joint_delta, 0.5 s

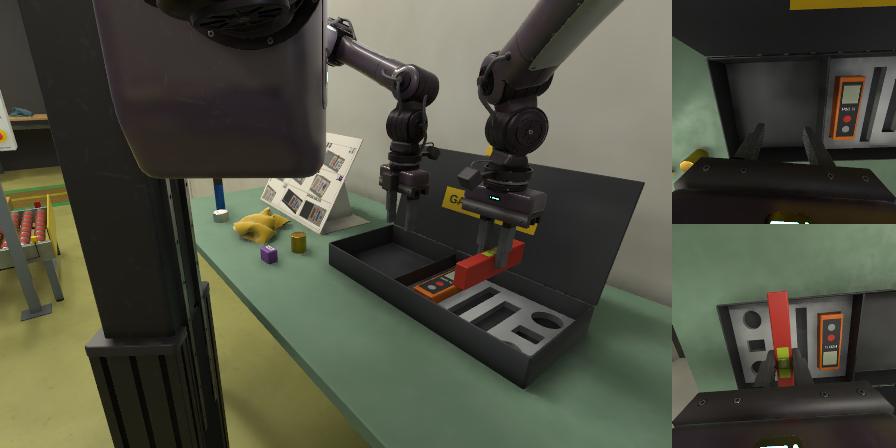R joints 101 -3 -116 89 -63 12 149, 418 66 963, -1 0 -100, -55 83 0, 21. L joints 102 75 -125 132 -70 -13 -10, 313 285 947, 0 0 -100, 45 -90 0, 54. Torso joints 819. Base. Camera 127 -467 1229, 5 93 -36, 100 -5 1

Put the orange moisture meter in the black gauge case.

R409392493341492476465479 L499496500501500499505500 B500500500
